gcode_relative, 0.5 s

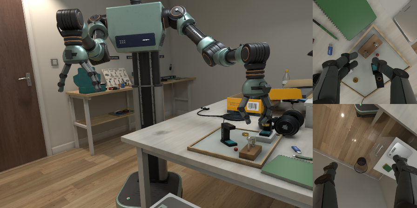R 615 -85 1037, 0 0 -100, 0 100 0, 126, tips 0 -75 146, 12 74 147, -12 74 147. L 533 541 889, 4 3 -100, 19 -98 -2, 32, tips 0 25 145, 12 -24 147, -12 -24 147. Base. Camera 1317 338 1108, -96 -19 -19, -18 98 -6

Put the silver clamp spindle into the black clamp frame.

T2 G91 G1 X-5.1 Y-5.2 Z-0.2 A-0.8 B1.6 C1.5 S32.0
